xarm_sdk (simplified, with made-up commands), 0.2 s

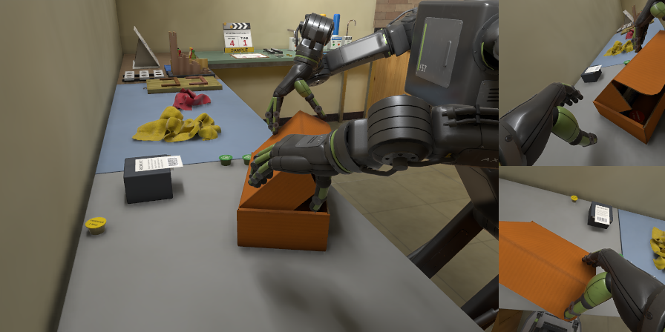R 425 35 184, -28 32 -91, 95 -6 -31, 96, tips 15 -12 123, 21 105 124, 4 107 125, -12 107 121, -28 105 102. L 492 362 176, 12 -37 -92, -77 56 -32, 77, tips 15 -1 125, 21 -93 125, 4 -93 125, -13 -94 122, -27 -95 107. Base. Camera 583 891 454, -4 -91 -41, -100 5 0
right.set_servo_cartesian([425.3, 34.9, 183.7, -161.0, -16.6, 81.0])
right.set_gripper_position(850)
right.move_thumb(15.0, -12.4, 122.9)
right.move_index(21.3, 105.1, 124.4)
right.move_middle(4.4, 107.0, 125.2)
right.move_ring(-12.3, 107.4, 121.4)
right.move_little(-27.9, 104.7, 102.0)
left.set_servo_cartesian([491.7, 362.2, 176.2, -160.9, -12.5, -130.2])
left.set_gripper_position(686)
left.move_thumb(15.2, -0.6, 124.6)
left.move_index(20.7, -92.8, 125.1)
left.move_middle(3.9, -93.3, 125.2)
left.move_ring(-12.5, -93.8, 121.7)
left.move_little(-27.3, -95.0, 106.8)
base.move(0.0, 0.0, 0.0)

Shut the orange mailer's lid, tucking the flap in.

right.set_servo_cartesian([424.6, 35.3, 182.8, -160.9, -16.5, 80.5])
right.move_thumb(15.2, -13.2, 122.9)
right.move_index(21.2, 105.7, 124.4)
right.move_middle(3.6, 102.3, 126.1)
right.move_ring(-12.2, 106.8, 121.5)
right.move_little(-27.9, 105.0, 102.0)
left.set_servo_cartesian([491.3, 362.2, 176.2, -161.0, -12.5, -130.2])
left.set_gripper_position(689)
left.move_thumb(15.4, -0.4, 124.5)
left.move_index(20.7, -92.9, 125.0)
left.move_middle(3.9, -92.7, 125.2)
left.move_ring(-12.5, -93.4, 121.6)
base.move(0.1, -0.1, 0.0)
